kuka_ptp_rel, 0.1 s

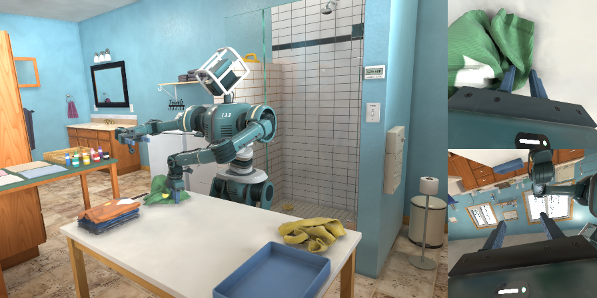R joints 27 81 -27 107 165 -62 -84, 408 -241 1149, 14 99 -10, -99 14 -1, 70. L joints 78 3 -103 94 80 -65 72, 333 -112 858, -8 -21 -97, 36 91 -22, 30. Torso joints 425. Base. Camera 1258 973 1382, -76 -62 -20, -63 78 -5

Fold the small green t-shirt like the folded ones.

L: PTP_REL {A1 0.05, A2 -0.07, A3 0.03, A4 0.01, A5 0.00, A6 -0.07, A7 0.12}
L: GRIP(23.7)
